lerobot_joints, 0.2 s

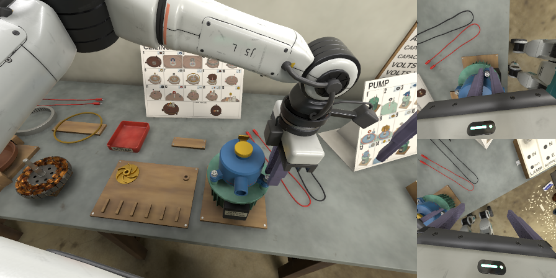R joints 107 62 -81 114 -72 108 -94, 380 -280 308, 0 0 -100, -50 -86 0, 128. L joints 109 0 -107 88 -70 75 5, 404 -62 185, 1 0 -100, -98 -21 -1, 18. Torso joints 373. Base. Head 15 48. Camera 146 20 561, 65 17 -74, 26 -97 0
{"right_j1.pos": 107.0, "right_j2.pos": 61.8, "right_j3.pos": -81.3, "right_j4.pos": 114.5, "right_j5.pos": -72.2, "right_j6.pos": 107.9, "right_j7.pos": -93.7, "right_grip.pos": 100, "left_j1.pos": 109.1, "left_j2.pos": 0.4, "left_j3.pos": -106.6, "left_j4.pos": 88.3, "left_j5.pos": -70.1, "left_j6.pos": 75.1, "left_j7.pos": 4.7, "left_grip.pos": 14, "t1.pos": 373.2, "forward.pos": 0.0, "left.pos": 0.0, "turn_left.pos": 0.0, "pan.pos": 15.1, "tilt.pos": 47.9}

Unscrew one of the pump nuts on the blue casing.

{"right_j1.pos": 107.0, "right_j2.pos": 61.8, "right_j3.pos": -81.3, "right_j4.pos": 114.5, "right_j5.pos": -72.2, "right_j6.pos": 107.9, "right_j7.pos": -93.7, "right_grip.pos": 100, "left_j1.pos": 107.6, "left_j2.pos": 1.1, "left_j3.pos": -104.5, "left_j4.pos": 89.3, "left_j5.pos": -72.1, "left_j6.pos": 76.6, "left_j7.pos": -21.0, "left_grip.pos": 14, "t1.pos": 373.0, "forward.pos": 0.0, "left.pos": 0.0, "turn_left.pos": 0.0, "pan.pos": 15.3, "tilt.pos": 47.8}
